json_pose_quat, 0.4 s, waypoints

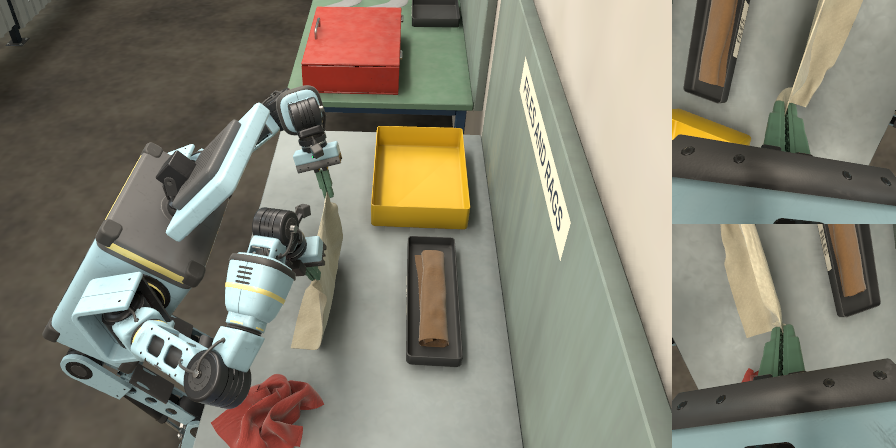R 479 -148 240, 28 30 -91, 96 -7 27, 2. L 478 143 239, 27 -30 -91, -96 -9 -26, 2. Base. Camera 655 -1167 1276, -9 75 -65, 99 10 -3
{"right": {"position": [0.479, -0.148, 0.240], "rotation": [0.008, -0.701, -0.681, -0.209], "gripper": 0.002}, "left": {"position": [0.478, 0.143, 0.239], "rotation": [0.016, 0.710, -0.673, 0.209], "gripper": 0.002}, "base": [0.000, 0.000, 0.000]}

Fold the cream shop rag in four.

{"right": {"position": [0.456, -0.149, 0.284], "rotation": [0.080, -0.698, -0.676, -0.220], "gripper": 0.000}, "left": {"position": [0.457, 0.142, 0.283], "rotation": [0.090, 0.704, -0.669, 0.219], "gripper": 0.000}, "base": [0.001, 0.000, 0.000]}
